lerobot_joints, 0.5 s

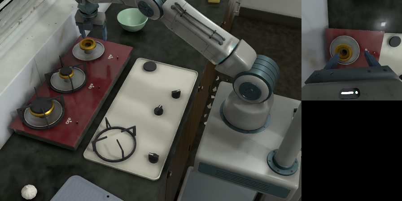R joints 8 60 -16 57 7 60 -118, 717 -215 148, 3 -16 -99, -99 -16 0, 80. Torso joints 596. Camera 100 828 1067, 22 -64 -74, -94 -34 1
{"j1.pos": 8.1, "j2.pos": 60.0, "j3.pos": -16.2, "j4.pos": 57.1, "j5.pos": 6.7, "j6.pos": 60.2, "j7.pos": -118.0, "grip.pos": 73, "t1.pos": 596.1}

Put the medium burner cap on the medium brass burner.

{"j1.pos": 16.3, "j2.pos": 48.2, "j3.pos": -14.2, "j4.pos": 85.2, "j5.pos": 17.2, "j6.pos": 49.3, "j7.pos": -118.5, "grip.pos": 66, "t1.pos": 595.5}
